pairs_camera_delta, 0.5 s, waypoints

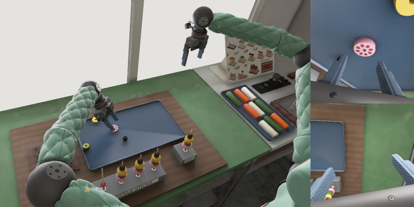R 177 -213 1167, -12 73 67, 72 -40 56, 110. L -197 94 1154, 39 72 57, 14 -66 74, 57. Base. Camera 1809, 12 -73 -67

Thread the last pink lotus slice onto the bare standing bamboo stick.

R: position x=+0 y=+0 z=+0 | L: position x=-2 y=+3 z=+1 rotation rx=+0.0 ry=+0.1 rz=-0.1 | base forward=+0 left=+0 turn_left=+0.0
